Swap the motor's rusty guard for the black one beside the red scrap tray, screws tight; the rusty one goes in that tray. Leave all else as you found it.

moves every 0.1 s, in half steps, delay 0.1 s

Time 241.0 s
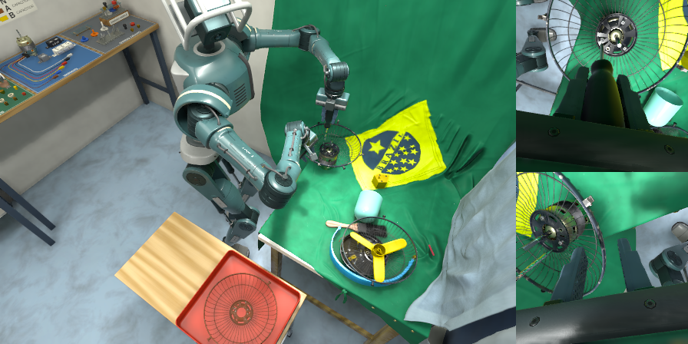C552 R544735455533591527430542442035e508670370 L563710478500600500593500462029e546664551

L501520503
L500518500
L500514500
L500512500500506500500
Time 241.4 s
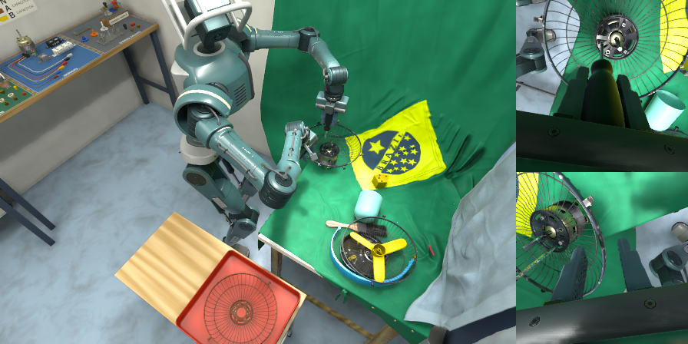C552 R544735455533591527430542442035e508670370 L563715478500600500593500462029e546666551

L500512500500536500500
L500512500500572500500
L500508500500596500500
L500508500500612500500
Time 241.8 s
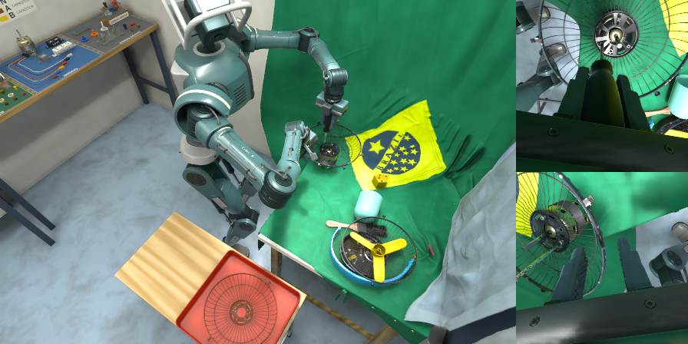C552 R544734455533591527430542442035e508670370 L563716478500600500573500431029e546666551

L500508500500618500500
L500508500500618500500
L500508500500618500500
L499508502498620499500
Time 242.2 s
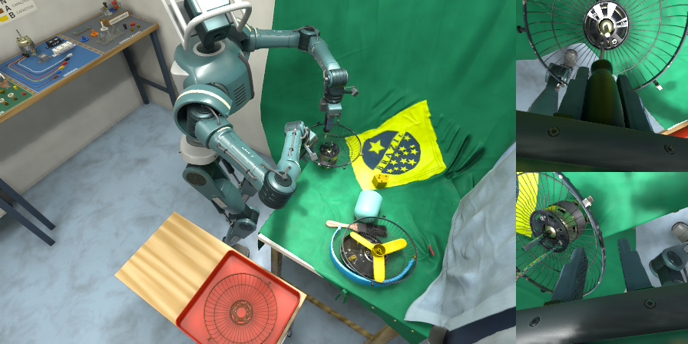C552 R544735455533591527430542442035e508670370 L563716478500600500493500400029e546665551

L499508502498620499500
L500508500500620500500
L500508500500618500500
L500508500500618500500e501490498
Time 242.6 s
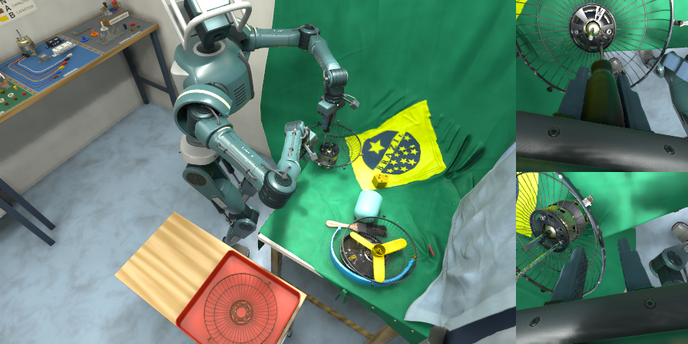C552 R544735455533591527430542442035e508670370 L563716478500600500418500443029e546663551

L499508502500620500500
L499508502501618498500
L499508502500618500500
L499508502500620500500
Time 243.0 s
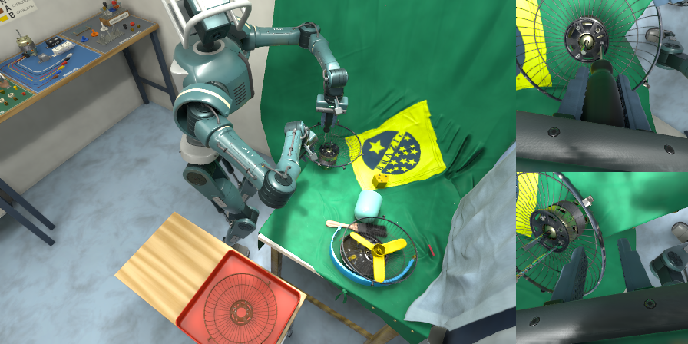C552 R544735455533591527430542442035e507670370 L563716478500600500404500529029e546661551

L499508502500620500500
L500508500500618500500
L500508500500618500500
L499508502500618500500
